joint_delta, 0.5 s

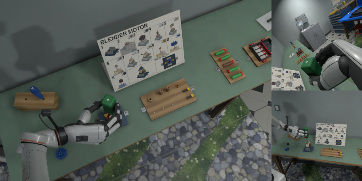R joints -25 19 116 141 -99 59, 613 -49 1085, 74 -51 -43, -57 -82 0, 35, tips 21 38 176, 33 94 178, 9 95 177, -14 60 80, -31 59 72. Torso joints 527. Base. Camera 302 -98 1928, 39 -7 -92, -17 -99 0

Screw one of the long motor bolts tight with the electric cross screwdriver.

R500506495500501501485t505543484i497476492m499480492r500500500l501500500 B500500500
